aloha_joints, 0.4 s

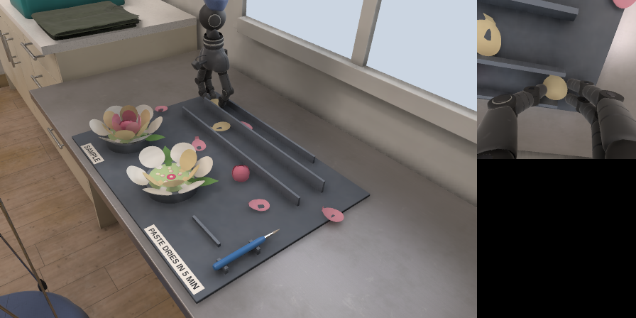R joints 73 34 -105 80 -61 -12 59, 806 -247 31, 4 0 -100, 25 97 1, 34, tips 0 -29 177, 15 28 178, -15 28 178. Torso joints 921. Base. Camera -132 -900 634, 69 41 -60, 53 -85 3
[1.267, 0.598, -1.840, 1.393, -1.063, -0.210, 1.033, 0.23, 0.000, -0.029, 0.177, 0.015, 0.028, 0.178, -0.015, 0.028, 0.178, 0.921, 0.000, 0.000, 0.000]

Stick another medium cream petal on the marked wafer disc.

[1.268, 0.593, -1.841, 1.389, -1.069, -0.209, 1.035, 0.16, 0.000, -0.023, 0.177, 0.015, 0.023, 0.178, -0.015, 0.023, 0.178, 0.921, 0.000, 0.000, 0.000]
